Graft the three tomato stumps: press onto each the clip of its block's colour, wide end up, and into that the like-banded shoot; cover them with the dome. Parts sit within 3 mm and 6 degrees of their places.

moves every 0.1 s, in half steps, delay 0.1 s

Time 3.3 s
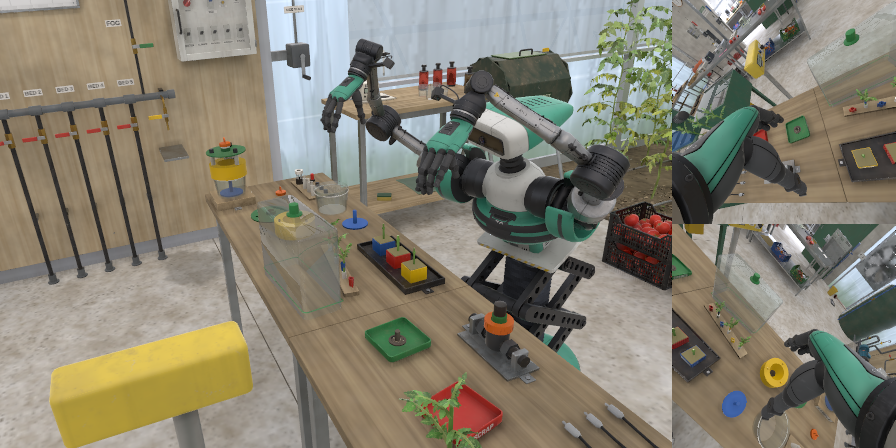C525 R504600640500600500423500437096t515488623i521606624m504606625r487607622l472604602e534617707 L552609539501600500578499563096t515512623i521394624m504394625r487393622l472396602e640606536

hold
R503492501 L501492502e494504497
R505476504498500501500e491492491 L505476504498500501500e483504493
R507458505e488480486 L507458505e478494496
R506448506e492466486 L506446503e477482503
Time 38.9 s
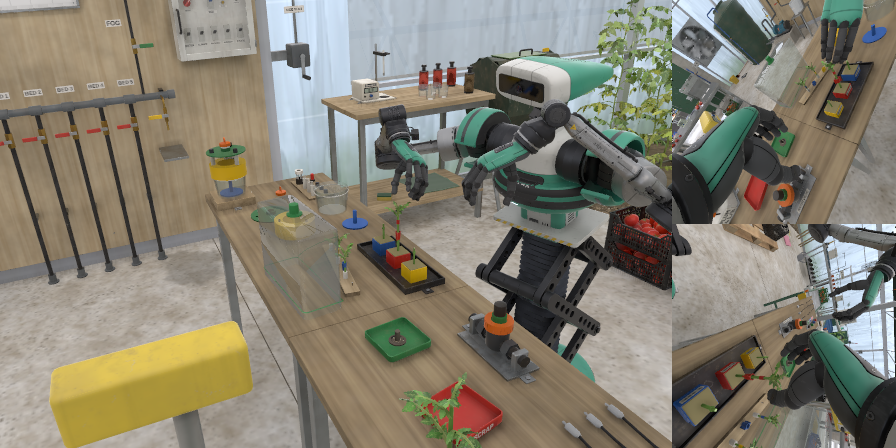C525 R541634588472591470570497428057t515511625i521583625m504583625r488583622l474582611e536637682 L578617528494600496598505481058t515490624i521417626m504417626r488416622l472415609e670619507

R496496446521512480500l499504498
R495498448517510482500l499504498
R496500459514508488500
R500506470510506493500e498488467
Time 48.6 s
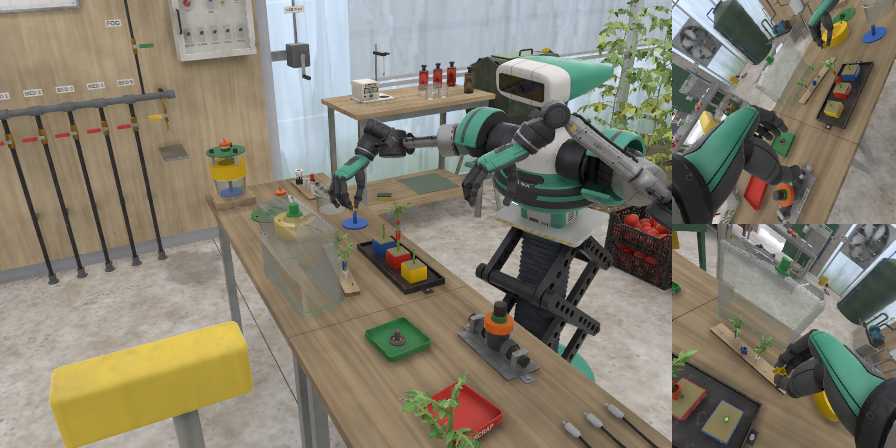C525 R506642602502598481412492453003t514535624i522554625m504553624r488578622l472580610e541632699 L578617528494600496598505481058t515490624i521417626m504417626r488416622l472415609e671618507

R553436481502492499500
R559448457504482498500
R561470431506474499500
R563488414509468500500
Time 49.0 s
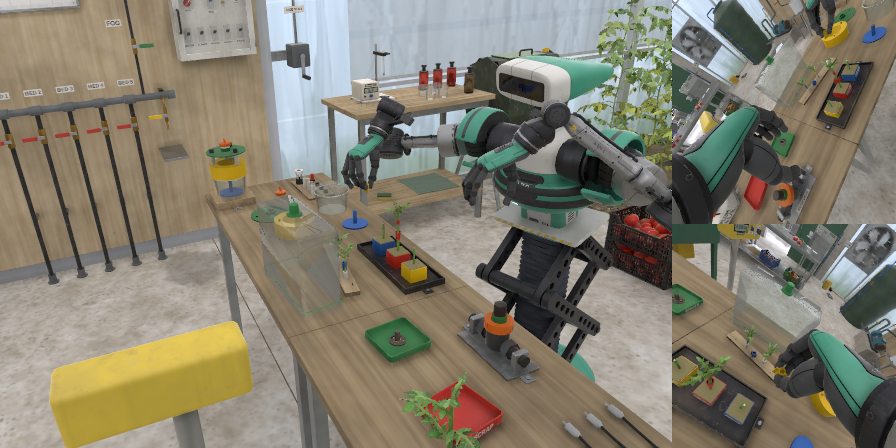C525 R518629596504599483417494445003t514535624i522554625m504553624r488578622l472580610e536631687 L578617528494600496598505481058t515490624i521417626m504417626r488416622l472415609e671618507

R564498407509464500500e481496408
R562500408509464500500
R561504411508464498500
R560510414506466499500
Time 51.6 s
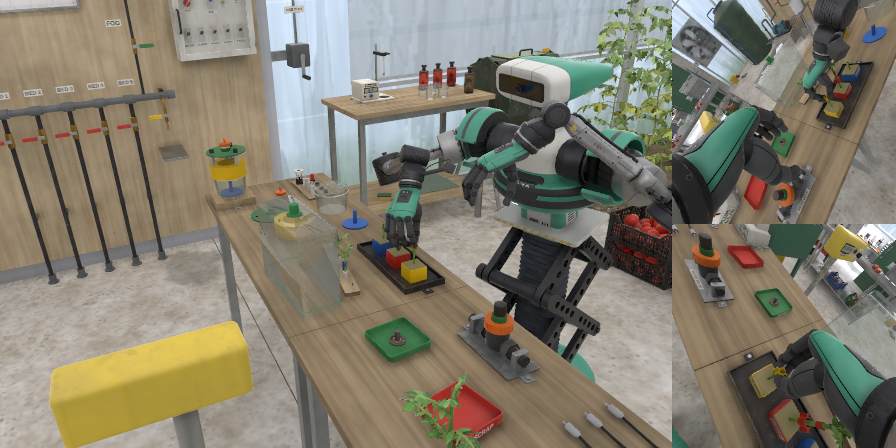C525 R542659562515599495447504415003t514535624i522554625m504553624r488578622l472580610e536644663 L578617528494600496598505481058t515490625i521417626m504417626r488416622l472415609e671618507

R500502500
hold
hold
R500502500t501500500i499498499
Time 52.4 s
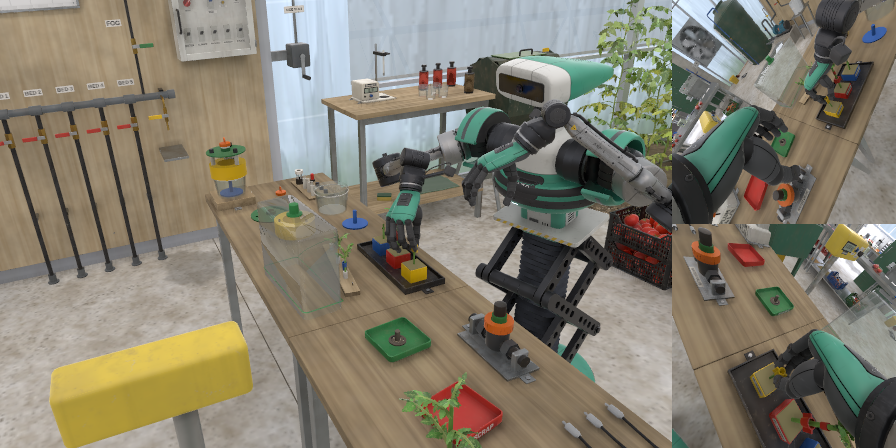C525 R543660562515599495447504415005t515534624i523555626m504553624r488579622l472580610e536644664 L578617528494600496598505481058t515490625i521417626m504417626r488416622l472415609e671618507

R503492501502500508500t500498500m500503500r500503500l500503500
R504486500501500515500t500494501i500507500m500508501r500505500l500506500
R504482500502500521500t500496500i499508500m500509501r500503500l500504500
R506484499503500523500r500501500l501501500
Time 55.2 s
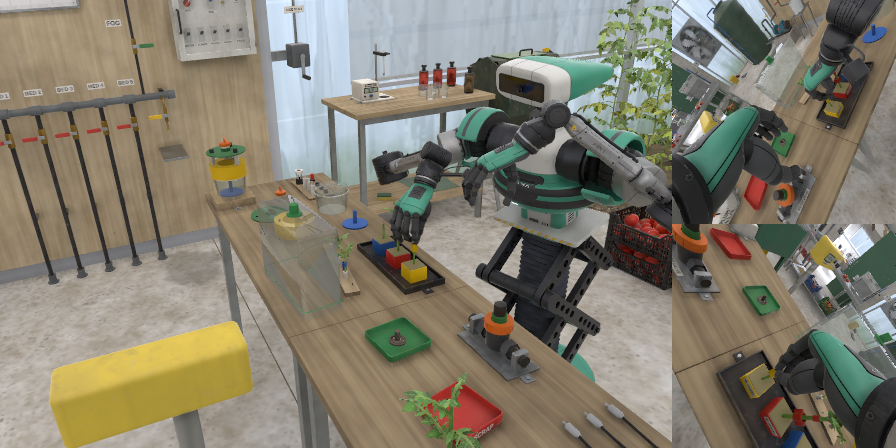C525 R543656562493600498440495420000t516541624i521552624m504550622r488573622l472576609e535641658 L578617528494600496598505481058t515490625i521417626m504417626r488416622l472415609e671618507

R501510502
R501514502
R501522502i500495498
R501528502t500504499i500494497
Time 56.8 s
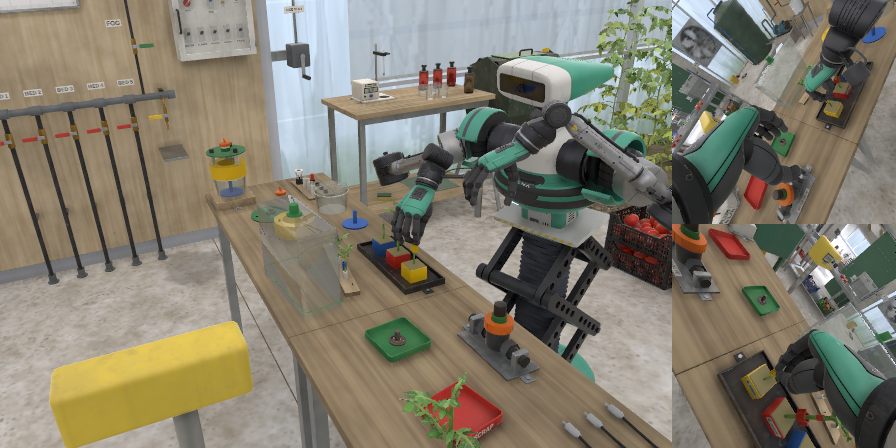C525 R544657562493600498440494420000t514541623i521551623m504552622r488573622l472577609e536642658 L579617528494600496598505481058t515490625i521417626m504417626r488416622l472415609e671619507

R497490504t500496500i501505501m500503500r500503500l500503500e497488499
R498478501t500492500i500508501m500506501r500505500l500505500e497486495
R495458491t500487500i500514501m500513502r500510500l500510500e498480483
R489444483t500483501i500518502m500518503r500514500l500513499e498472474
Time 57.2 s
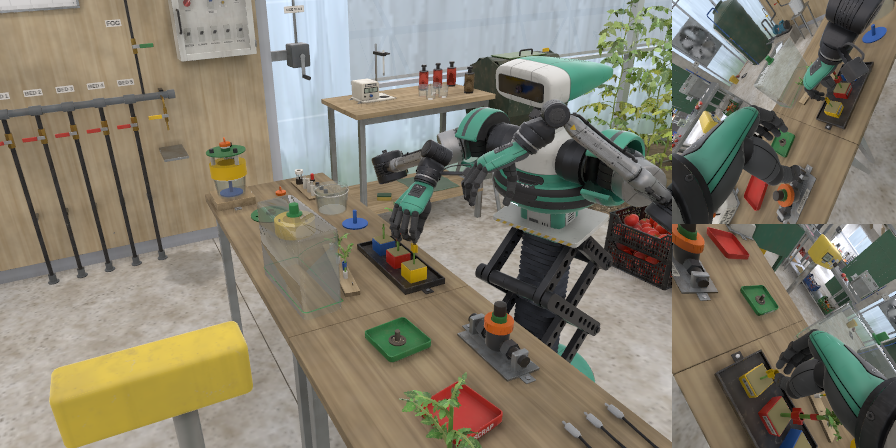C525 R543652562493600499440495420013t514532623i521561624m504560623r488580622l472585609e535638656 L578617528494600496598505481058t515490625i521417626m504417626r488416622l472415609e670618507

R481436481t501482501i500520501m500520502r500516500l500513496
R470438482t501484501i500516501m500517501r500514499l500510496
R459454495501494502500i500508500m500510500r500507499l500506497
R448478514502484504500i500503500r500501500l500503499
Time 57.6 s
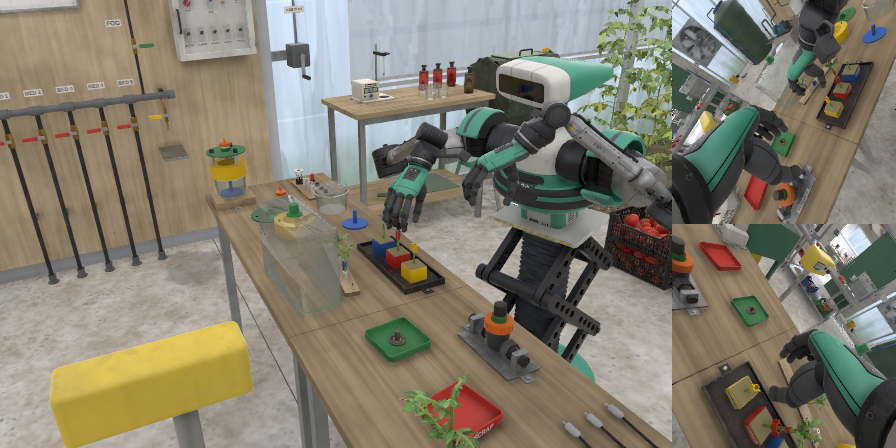C525 R537640558493600499441495419054t515512625i521582626m504582625r487598621l472598606e535632652 L578617528494600496598505481058t515490624i521417626m504417626r488416622l472415609e670619507

R434500533504474507500r500497500l500499500
R425514547505468509500r500496500l500498501
R423520550507464510500r500496500l500497501
R424520549507464510500r500496500l500496502
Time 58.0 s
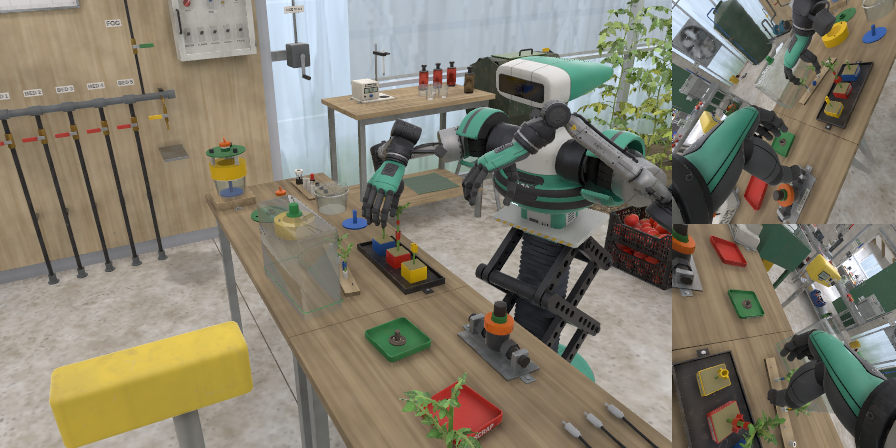C525 R522642567487599501461496408057t515511625i521583626m504583625r488594621l472596606e533634664 L578617528494600496598505481058t515490624i521417626m504417626r488416622l472415609e670619507

R425520547507464510500r500496500l500496502
R423518548506464511500r500495500l500496502
R424520549506464511500r500495500l501496501
R428520547507468510500r500495500l501497501e503496535
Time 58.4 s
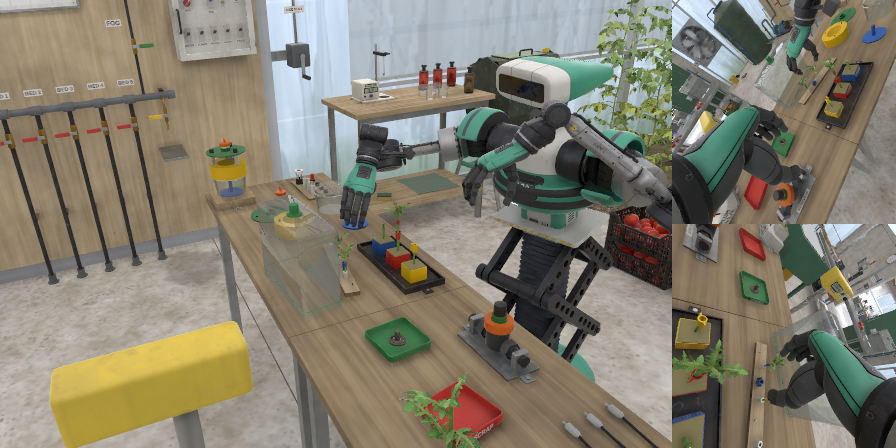C525 R505646577479598501486498401057t515511625i521583626m504583625r488588621l472591609e534635674 L578617528494600496598505481058t515490624i521417626m504417626r488416622l472415609e670619507

R445526536506478506500r500496500l500497501
R462528522502488504500r500497500l500496500
R483528511l500497500
R494520506
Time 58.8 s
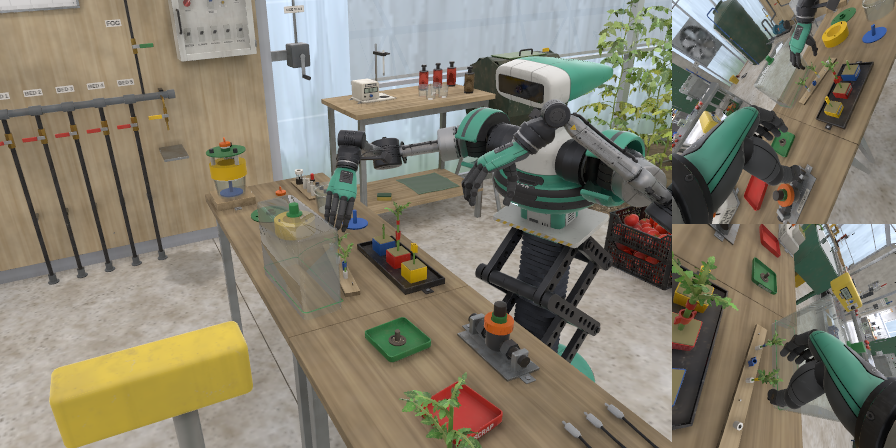C525 R496651582476597500497500400057t515511625i521583626m504583625r488584621l473586609e535636678 L578617528494600496598505481058t515490624i521417626m504417626r488416622l472415609e670619507

R500512500501500502500l500499500
Rl500499500
R502500499
hold
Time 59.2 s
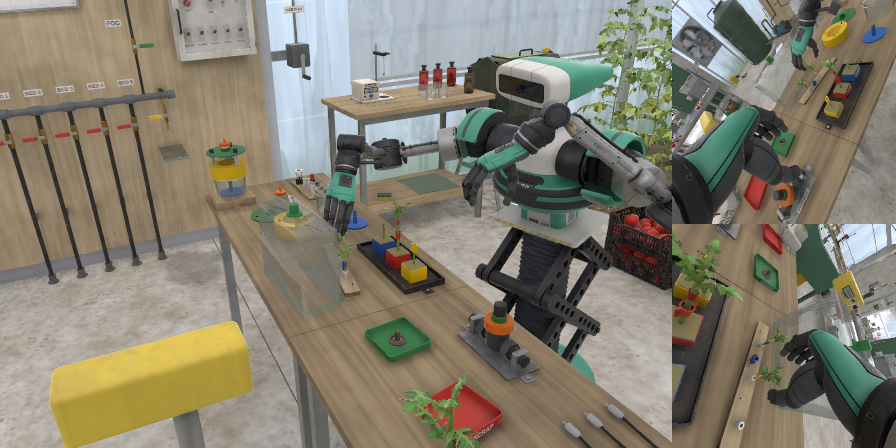C525 R496653582476597501497500400057t515511625i521583626m504583625r488584621l473585609e535636679 L578617528494600496598505481058t515490625i521417626m504417626r488416622l472415609e670619507

hold
R498510501
R496522500
R491544500
R487560500
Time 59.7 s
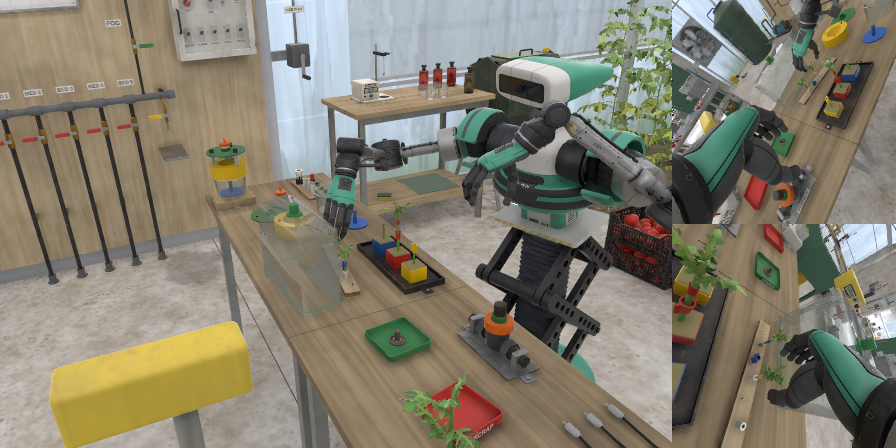C525 R495658582476597501497500400057t515511625i521583626m504583625r488584621l473585609e535638679 L578617528494600496598505481058t515490625i521417626m504417626r488416622l472415609e670619507

R485566501
R485558501
R489542501
R494526501
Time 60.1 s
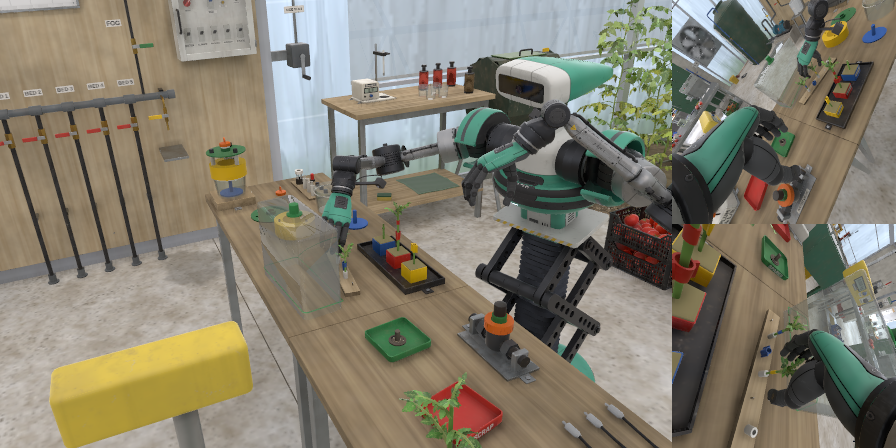C525 R492670583476597501497500400057t515511625i521583626m504583625r488584621l473585609e536642680 L578617528494600496598505481058t515490624i521417626m504417626r488416622l472415609e670619507

R498512501
R500502500
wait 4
Rt506504500i500492500m500508500r500508500l502499501
Rt505517500i501495501m500510500r500510500l502501500
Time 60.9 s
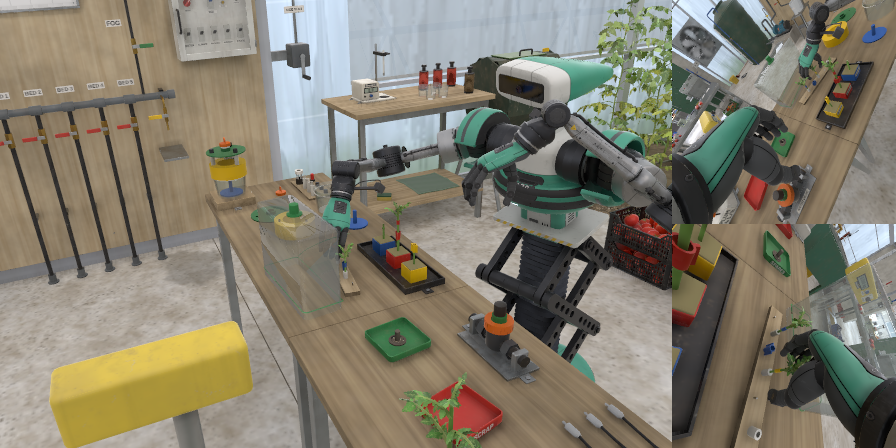C525 R492671583476597501497500400057t515511625i521582626m504583625r488584621l473585609e537643680 L578617528494600496598505481058t515490625i521417626m504417626r488416622l472415609e670619507

Rt502514501i502495501m500509500l501503500
Rt500514500i501495501m500504500l499505499
Rt501514499i500495501l499505499
Rt501512499i500494500l499506498
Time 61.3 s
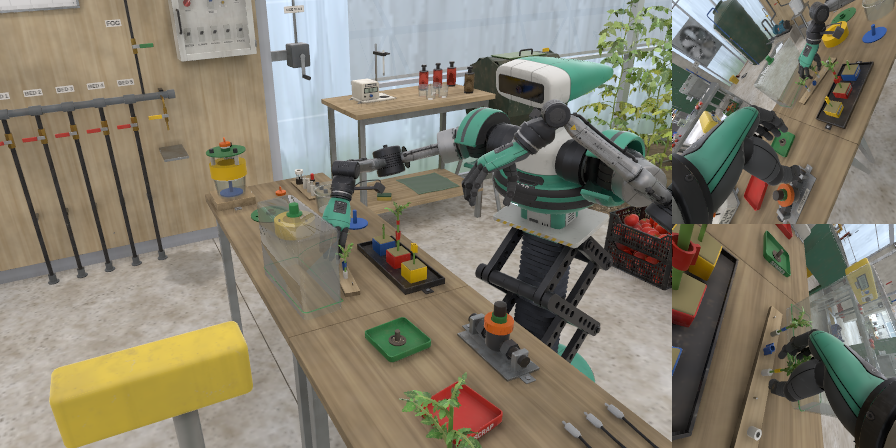C525 R492671583476597501497500400041t519528625i523574627m504593625r488593621l474589609e537643680 L578617528494600496598505481058t515490624i521417626m504417626r488416622l472415609e670619507

Ri500492499
Ri499492499
Rt500505498i499493499
Ri499493499
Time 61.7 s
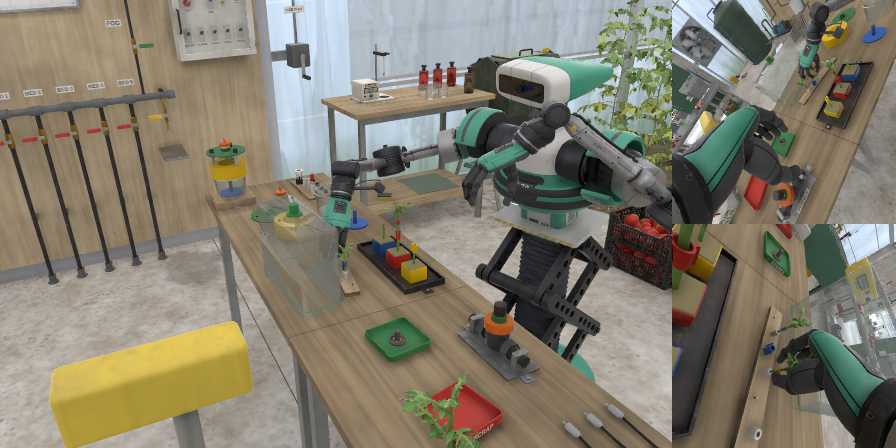C525 R492671583476597501497500400027t520537625i522565626m504593625r488593621l473595607e537643680 L578617528494600496598505481058t515490624i521417626m504417626r488416622l472415609e670619507

Ri500493499
Rt501503498i500493499
Rt501503498i499493498
Rt501502499
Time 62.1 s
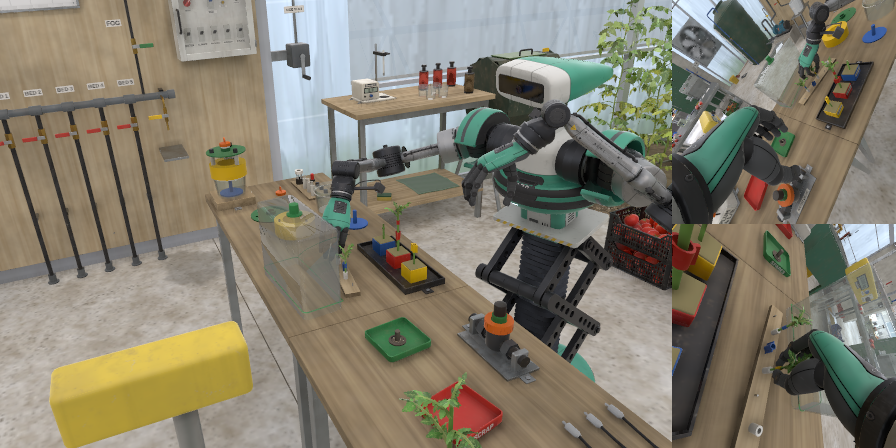C525 R492671583476597501497500400020t520540623i522558625m504593625r488593621l473595607e537643680 L578617528494600496598505481058t515490624i521417626m504417626r488416622l472415609e670619507

Rt501503499
Rt501505499
Rt501507499i500496499
R500498500t502508498
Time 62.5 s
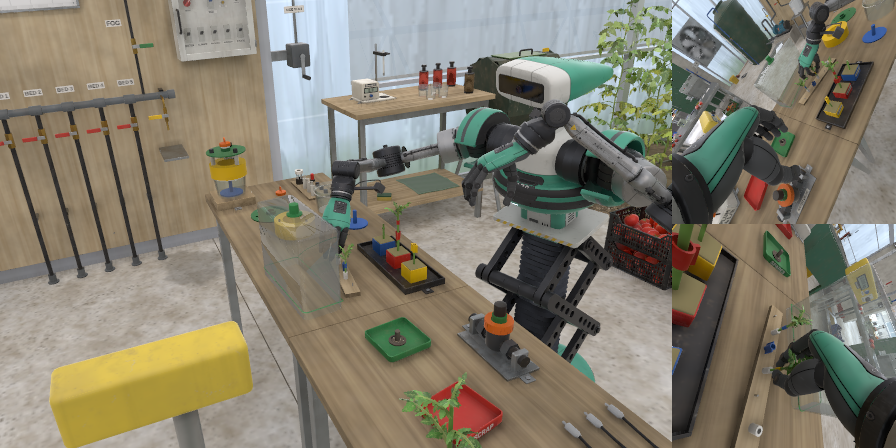C525 R492671583476597501497500400020t521540623i521557625m504593625r488593621l473595607e537643680 L578617528494600496598505481058t515490624i521417626m504417626r488416622l472415609e670619507

R500490500
R500478500
R502462504
R502450508
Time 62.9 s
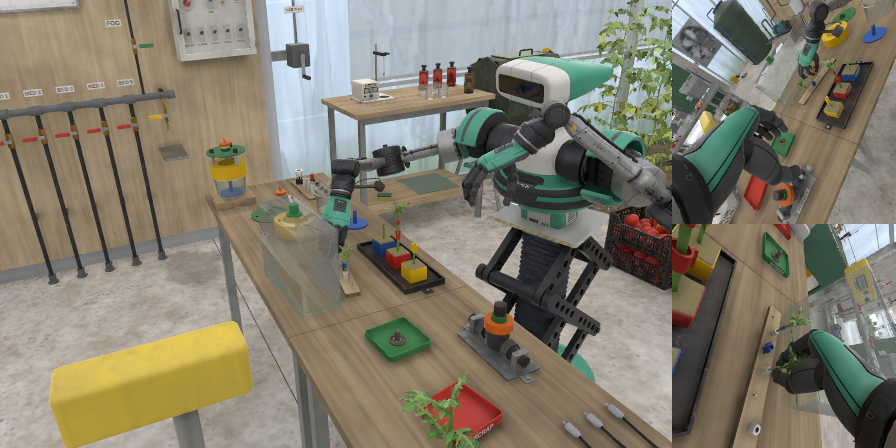C525 R492668583476597501497500400019t522541623i521559626m504593625r488593621l473595607e536641680 L578617528494600496598505481058t515490625i521417626m504417626r488416622l472415609e670619507

R501438520
R503430530
R506424533e498468517
R518424525
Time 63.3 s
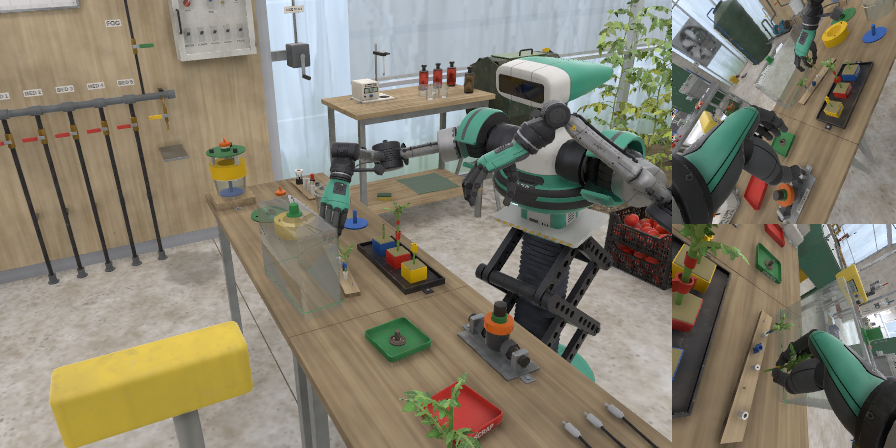C525 R492655587475597501497500400019t522542623i521559626m504593625r488593621l473595607e536636682 L578617528494600496598505481058t515490624i521417626m504417626r488416622l472415609e670619507

R538432503
R558446481
R574458461
R582466450
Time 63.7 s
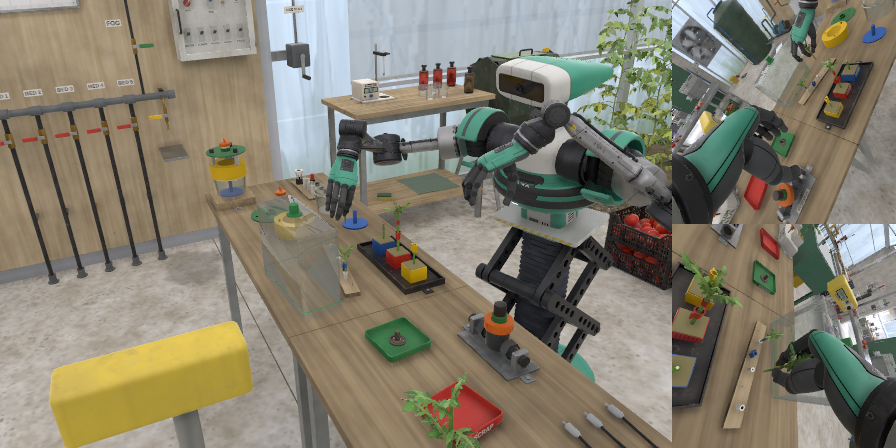C525 R502642587475597501497500400019t522542623i521559626m504593625r488593621l473595607e534633680 L578617528494600496598505481058t515490624i521417626m504417626r488416622l472415609e671619507

R588470444
R588468444
R588470444e494482446
R586472445499500498500
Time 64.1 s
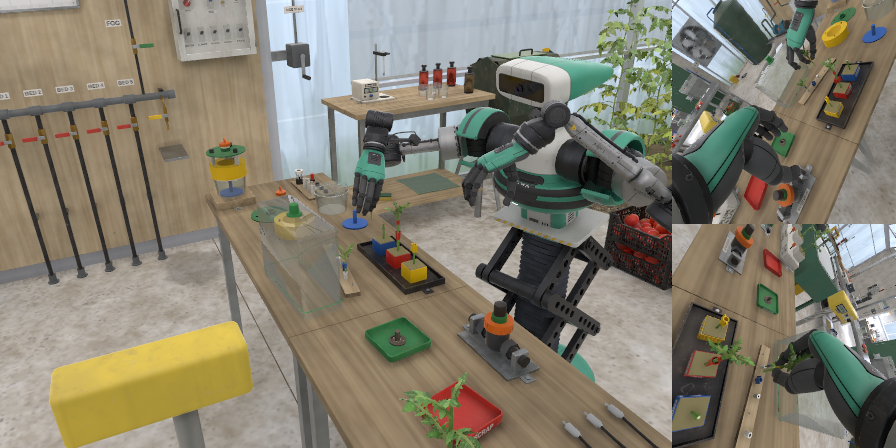C525 R520635575475597501497500400019t522542623i521559626m504593625r488593621l473595607e533630669 L578617528494600496598505481058t515490625i521417626m504417626r488416622l472415609e670619507

R584480449
R578492452
R562518463
R545542474
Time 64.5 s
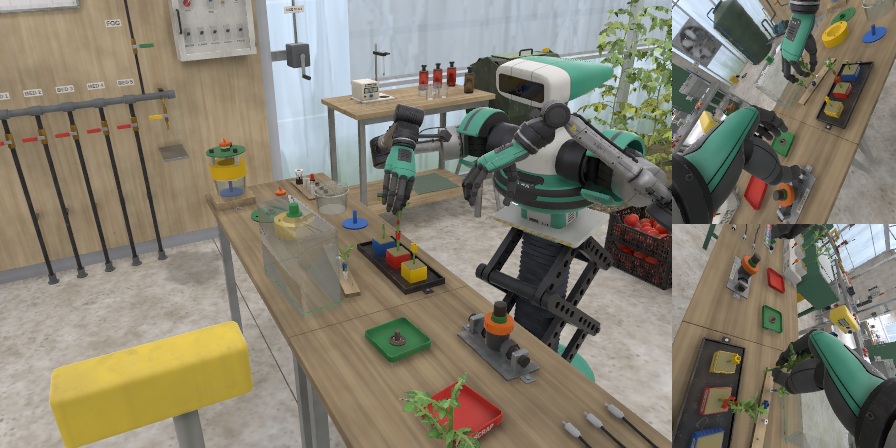C525 R537632564476597501497500400019t522542623i521559626m504593625r488593621l473595607e533629658 L578617528494600496598505481058t515490624i521417626m504417626r488416622l472415609e670619507

R526554484
R512552493
R502540499
R500524500
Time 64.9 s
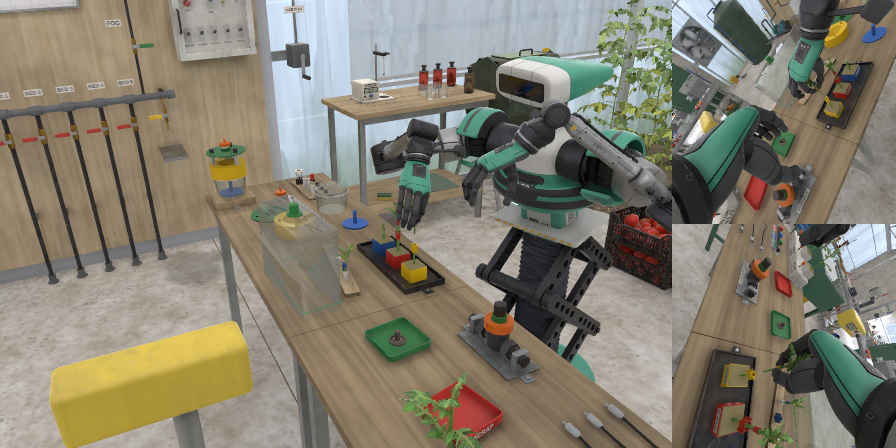C525 R542643561476597501497500400019t522542623i521559626m504593625r488593621l473595607e534634658 L578617528494600496598505481058t515490624i521417626m504417626r488416622l472415609e670619507

R500512500
hold
hold
hold
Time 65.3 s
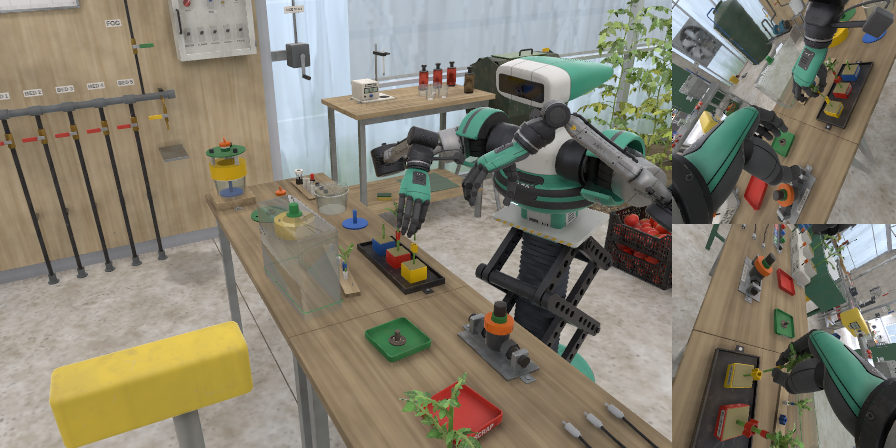C525 R542646561476597501497500400019t522542623i521559626m504593625r488593621l473595607e534635659 L578617528494600496598505481058t515490624i521417626m504417626r488416622l472415609e670619507

hold
R500502504496500502500
R500504509492500502500
R499506512486500503500
R499508512483500502500
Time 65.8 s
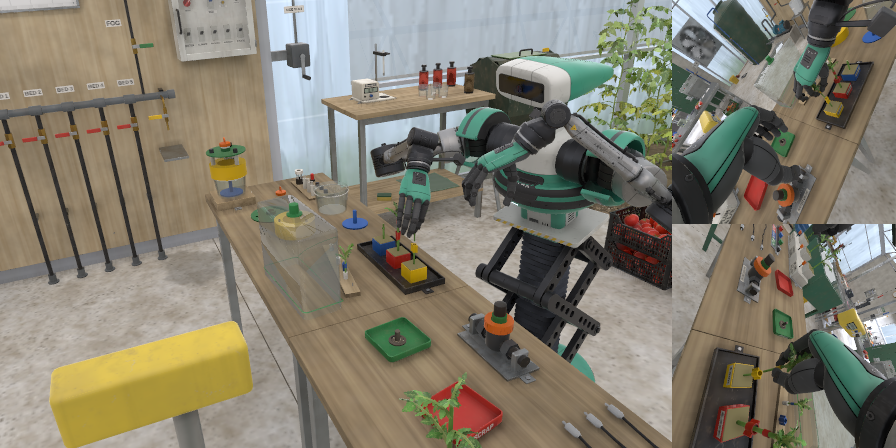C525 R542646562475597495497495400019t522542623i521559626m504593625r488593621l473595607e534636663 L578617528494600496598505481058t515490625i521417626m504417626r488416622l472415609e671619507

R500514509
R501518506496500500500
R501520502
R502516499
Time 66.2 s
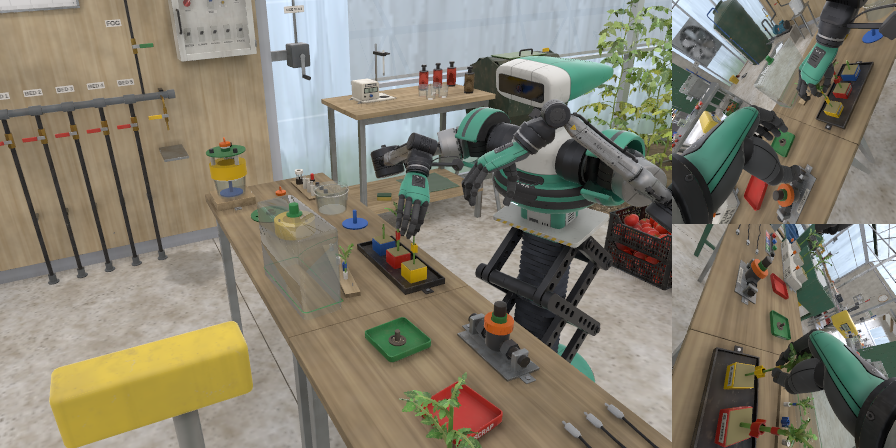C525 R542650563474596490497489401019t522542623i521559626m504593625r488593621l473595607e534639667 L578617528494600496598505481058t515490625i521417626m504417626r488416622l472415609e671619507

R502510499
hold
hold
Rt501495500i500503500
Rt505492500i499503500
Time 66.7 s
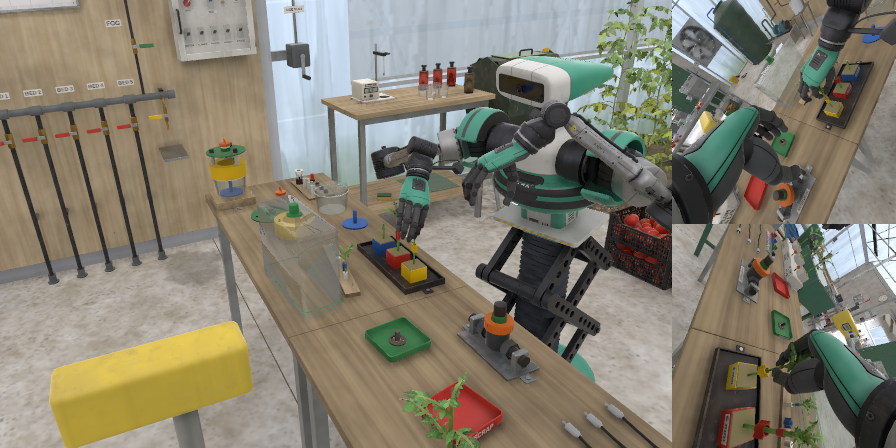C525 R542651563474596490497489401019t522542623i521559626m504593625r488593621l473595607e535640668 L578617528494600496598505481058t515490625i521417626m504417626r488416622l472415609e670619507

Rt507491500i499503500
Rt503490501i499503500
Rt497490501i500503500
Rt495489501i500503500
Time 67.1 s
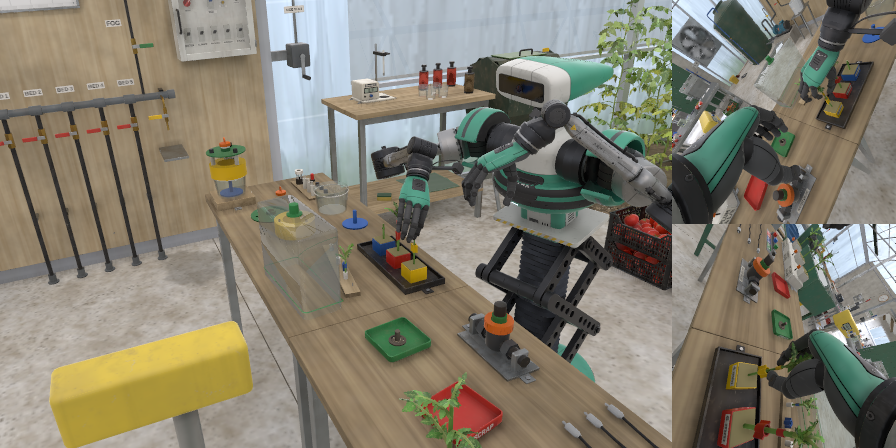C525 R542651563474596490497489401032t527531623i520563626m504593625r488593621l473595607e535640668 L578617528494600496598505481058t515490624i521417626m504417626r488416622l472415609e670619507

Rt495489501i500503500
Rt496489501i500503500
Rt498492500i500503500
Ri500503500
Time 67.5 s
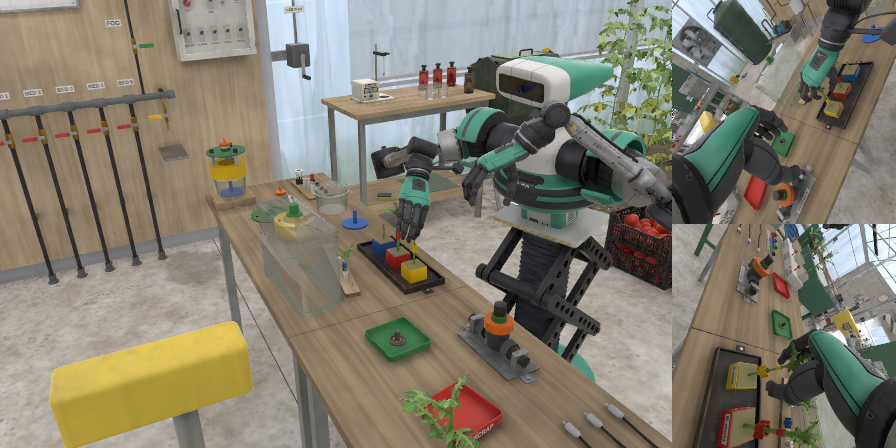C525 R542651563474596490497489401048t521517625i520567626m504593625r488593621l473595607e535640668 L578617528494600496598505481058t515490624i521417626m504417626r488416622l472415609e670619507

Ri500503500
Ri500504500
Rt494496500i501514500m500490500r500490500l500491502
hold
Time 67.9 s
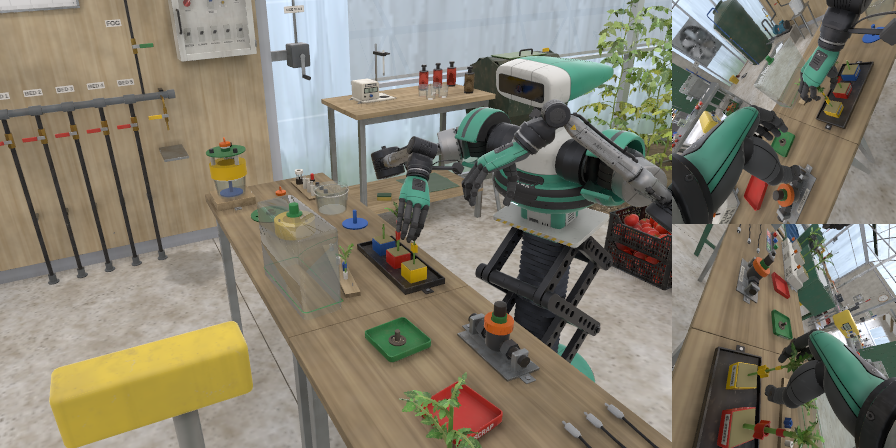C525 R542651563474596490497489401053t521514624i520572626m504593625r488593621l473594607e535640668 L578617528494600496598505481058t515490624i521417626m504417626r488416622l472415609e670619507

R501498502
R503488501
R506474503
R512452505e495474491
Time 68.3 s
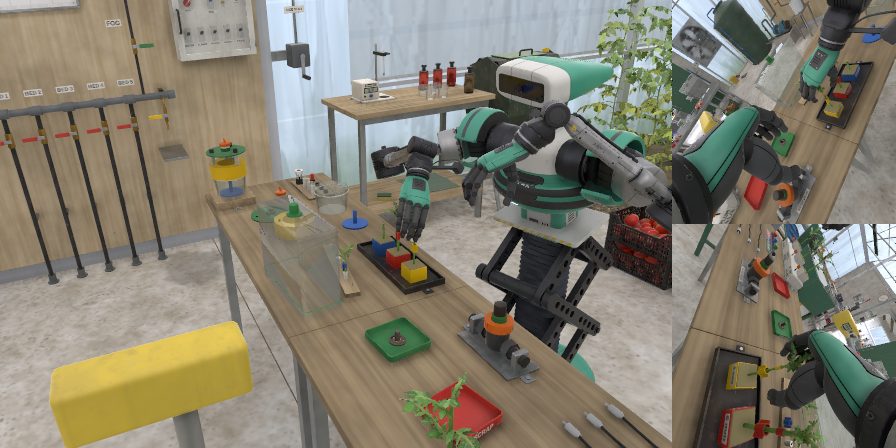C525 R542650563474596490497489401057t515511624i521583626m504584625r488584621l473586609e534639667 L578617528494600496598505481058t515490625i521417626m504417626r488416622l472415609e670619507

R517436507501500497500
R517430502503500489500
R512438496508500480500
R499458478510498476500
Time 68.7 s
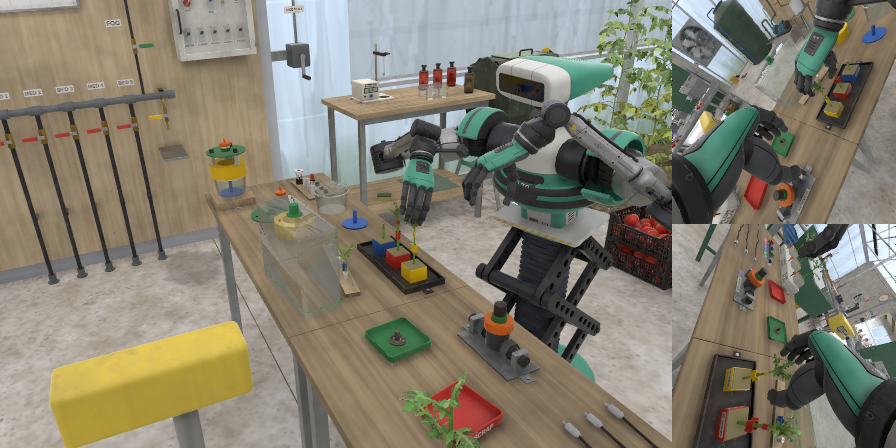C525 R545637564479597492497491400058t515510624i521583626m504583625r488584621l473586609e533632662 L579617528494600496598505481058t515490625i521417626m504417626r488416622l472415609e671618507

R487482459511498474500
R484498452510498476500
R485504454509500482500
R488512468503500489500
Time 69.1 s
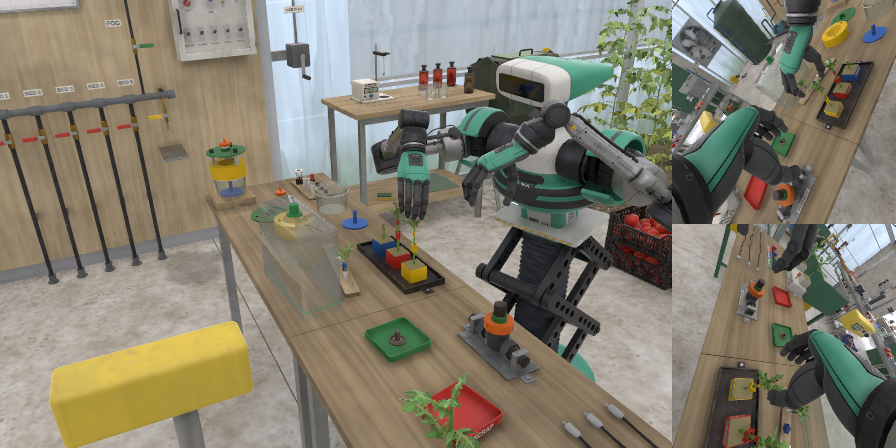C525 R544633556497600499497499400058t515510624i521583626m504583625r488584621l473586609e535630650 L578617528494600496598505481058t515490625i521417626m504417626r488416622l472415609e671618507

R493522483
R498526496
R500524500
R500522500
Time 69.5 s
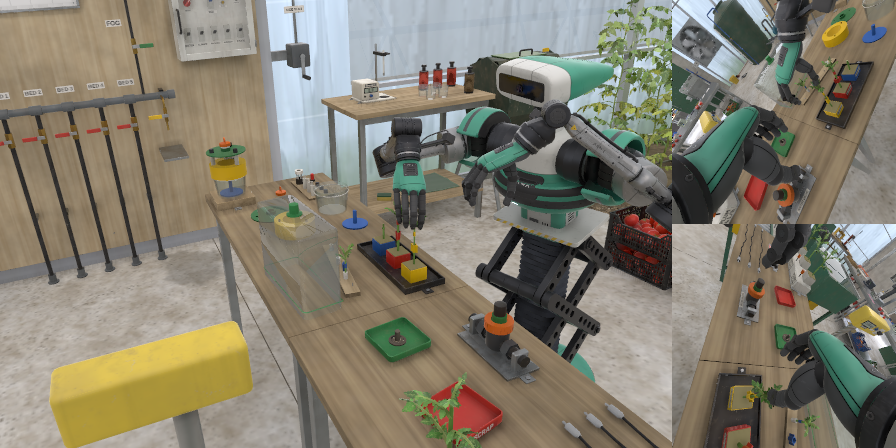C525 R543638553500600500497500400058t515510624i521583626m504583625r488584621l473586609e535632650 L578617528494600496598505481058t515490624i521417626m504417626r488416622l472415609e671618507

R500520500
R500522500
R498526501
hold
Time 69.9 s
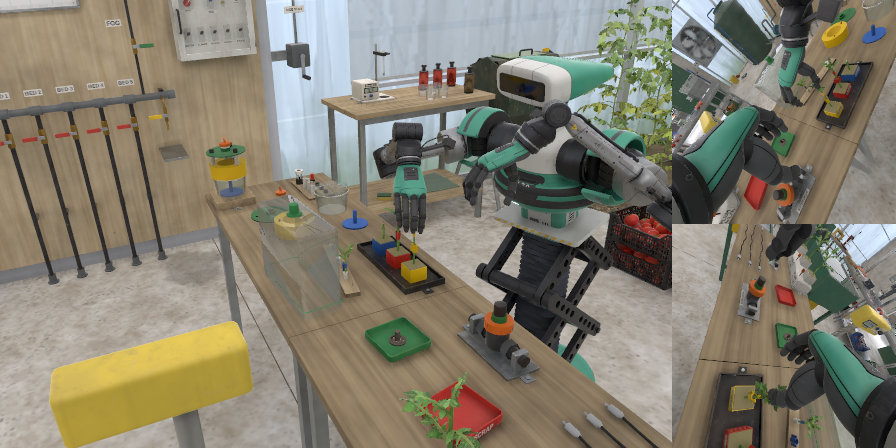C525 R543640553500600500497500400057t514511624i521583626m504583625r488584621l473586609e535633650 L579616528494600496598505481058t515490624i521417626m504417626r488416622l472415609e671618508

hold
Rt501499501
hold
Ri500498500m500497500r500497500l500497500
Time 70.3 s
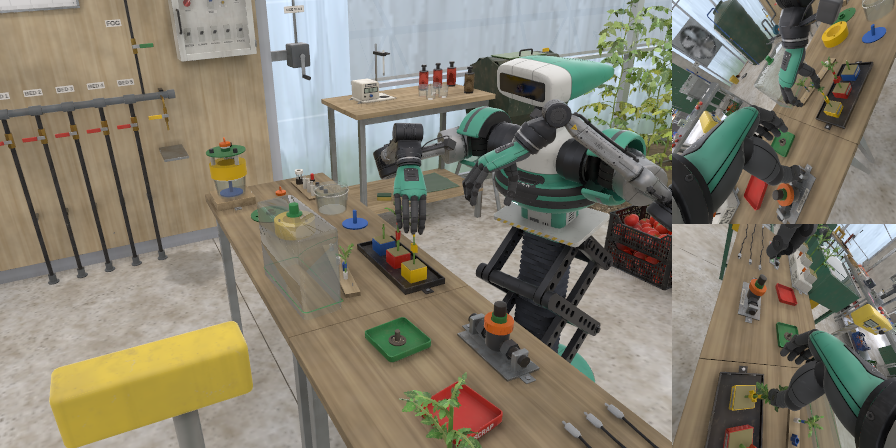C525 R543640553500600501497501400056t514511624i521583626m504583625r488584621l473586609e535633650 L579617528494600496598505481058t515490625i521417626m504417626r488416622l472415609e671618507

R496512500t501500501i500495500m500495500r500495500l500495500
R496500500m500495500
R496484500t501504500i500499500m500500499r500496500l500496500
R495468503t500507500i500499500m500501500
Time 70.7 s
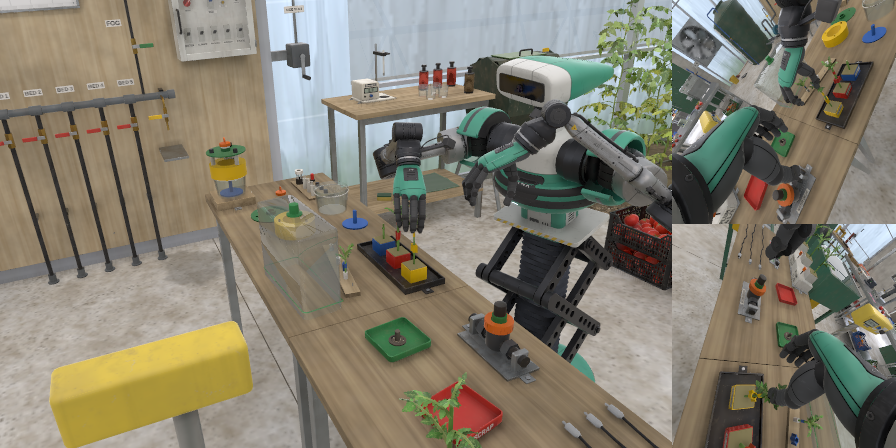C525 R542639553500600501497501400051t516513625i521579626m504579625r488578622l473580609e535632649 L578617528494600496598505481058t515490624i521417626m504417626r488416622l472415609e671619507

R489470508497504499500t499509500i500498500m500499500r500497500l500497500
R482486512497510499500t500508499i500496499m500497500r500501500l500501500
R466506518497520499500t500497500i500499500m500498500
R453518523496526497500i500501500e492508540
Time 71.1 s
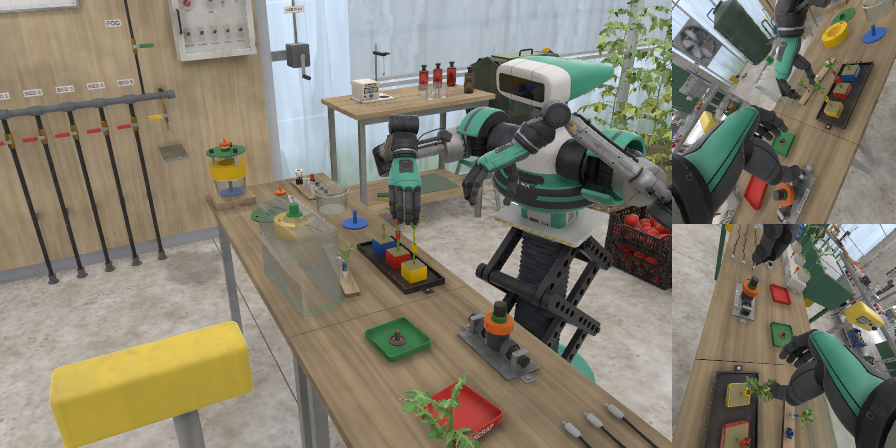C525 R538636555501600499490499401041t515521624i521576625m504577625r488578622l473579609e535631652 L579617528494600496598505481058t515490625i521417626m504417626r488416622l472415609e671618507

R446526526495532496500
R445526529494536497500
R451522526494536497500
R452522525495536496500
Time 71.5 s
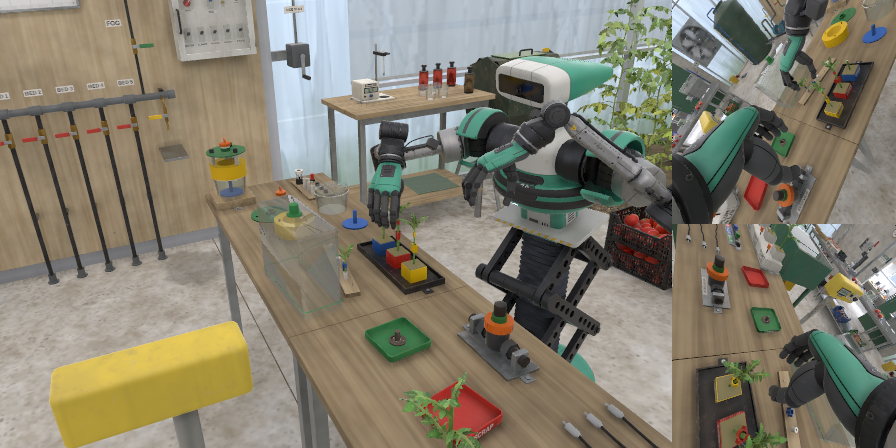C525 R527641561503600495465496406046t515516624i521578625m504578625r488578621l473580609e534634661 L578617528494600496598505481058t515490625i521417626m504417626r488416622l472415609e670619507

R454522524495536496500
R454524524494536497500
R452522525494536497500
R452522525495536496500
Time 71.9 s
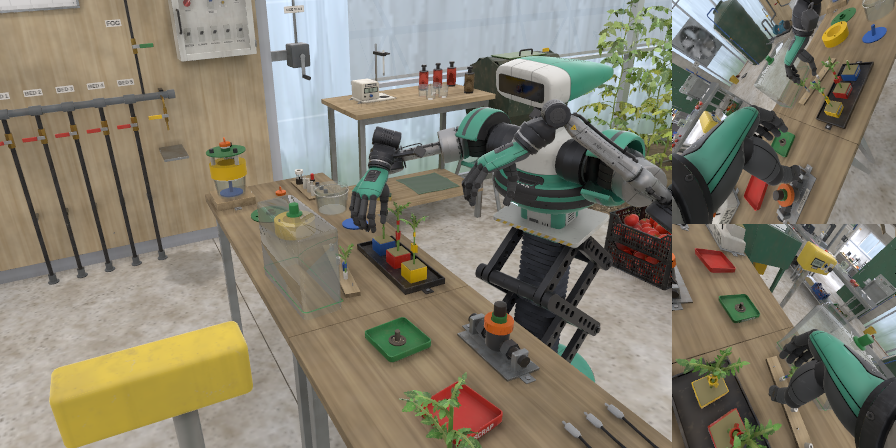C525 R517646566504599490442494419046t515516624i521578625m504578625r488578621l473580609e534637667 L578617528494600496598505481058t515490625i521417626m504417626r488416622l472415609e670619507

R451522524495536496500
R451524524496536497500
R452524525495534498500
R452526525495532498500e502502521
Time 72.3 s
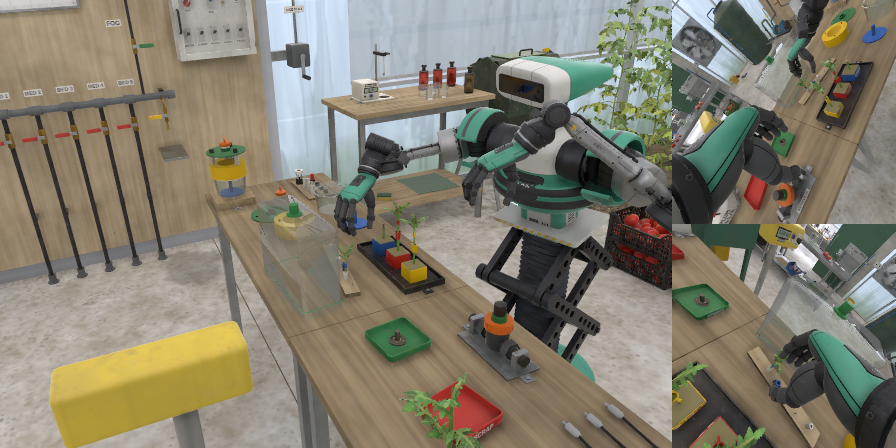C525 R507651571504599485422493437046t515516624i521578625m504578625r488578621l473580609e534639672 L578617528494600496598505481058t515490625i521417626m504417626r488416622l472415609e670619507

R456522523496528497500
R461518521496522497500
R472514515499514498500
R482508509500508500500
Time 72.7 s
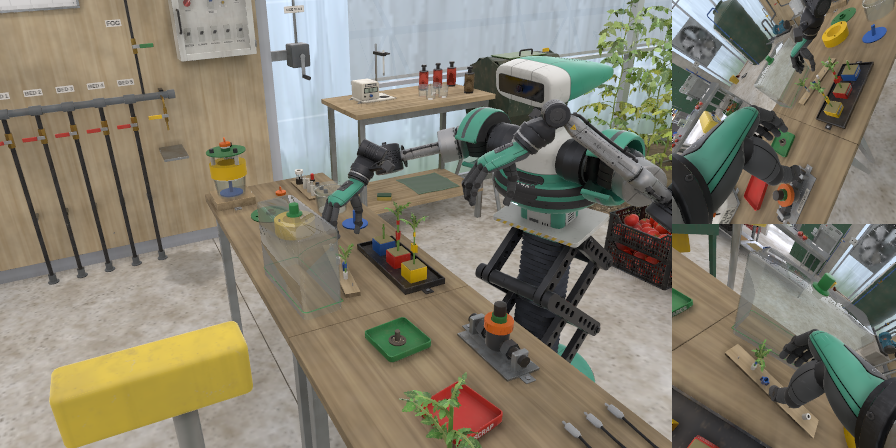C525 R498655575503598482413494451046t515516624i521578625m504578625r488578621l473580609e535639675 L578617528494600496598505481058t515490624i521417626m504417626r488416622l472415609e671619507

R493502504
R498500501
hold
hold
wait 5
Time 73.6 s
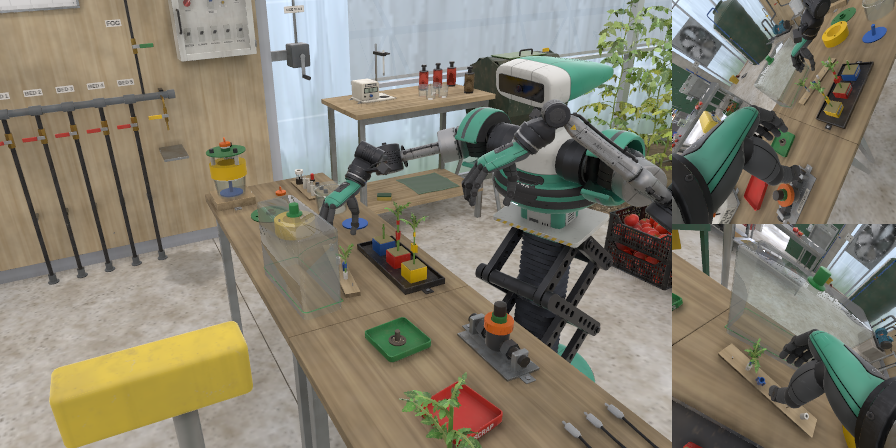C525 R497655575503598482412494452046t515516624i521578625m504578625r488578621l473580609e535639675 L578617528494600496598505481058t515490625i521417626m504417626r488416622l472415609e671619507

R501510497
R502524495
R502550492
R502572492
R502578492
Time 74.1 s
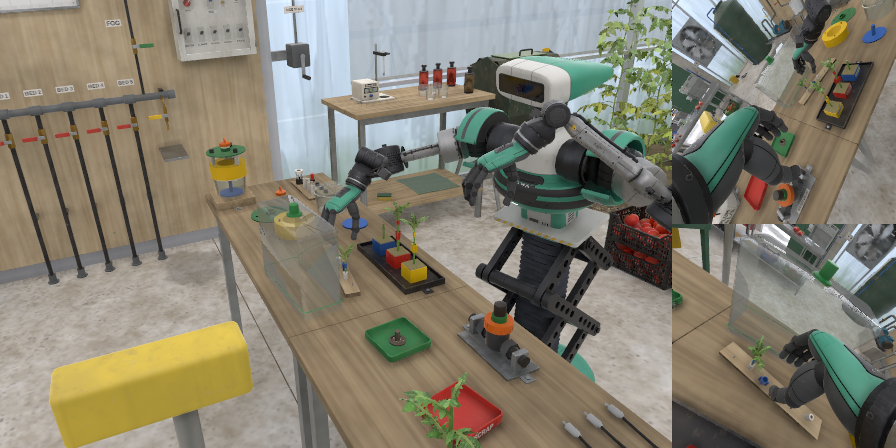C525 R498663574503598482412494452046t515516624i521578625m504578625r488578621l473580609e536643675 L578617528494600496598505481058t515490624i521417626m504417626r488416622l472415609e671619507

R502570495
R500550496
R501532497
R500514500
